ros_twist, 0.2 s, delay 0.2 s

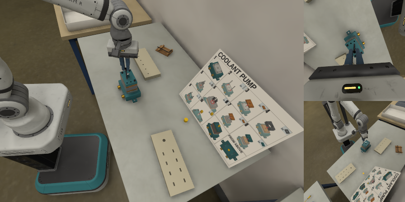R 480 144 207, 1 1 -100, -99 12 -1, 9. Base. Camera 526 -362 693, 9 56 -83, 100 -8 5

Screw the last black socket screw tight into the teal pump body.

twist: {linear: {x: -0.002, y: 0.000, z: -0.001}, angular: {x: 0.00, y: 0.00, z: 0.00}}
gripper: {position: 0.000}
cmd_vel: {linear: {x: 0.000, y: 0.000}, angular: {z: 0.00}}
